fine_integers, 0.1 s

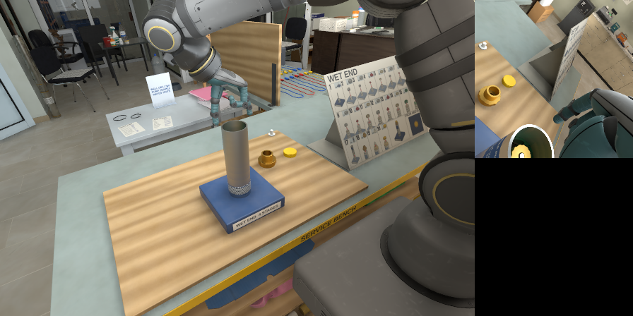R 445 134 1046, 0 0 -100, -3 -100 0, 48, tips 13 -2 105, 13 81 105, 6 36 58. Base. Camera -7 364 1273, 74 -38 -56, -50 -86 -7
44509,13394,104593,31410,-506,15,4807,1303,-205,10456,1294,8138,10546,565,3586,5778,0,0,0

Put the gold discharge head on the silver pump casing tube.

45501,11709,106661,31294,2641,25,4803,1303,-199,10458,1308,8109,10539,566,3616,6103,0,-6,0
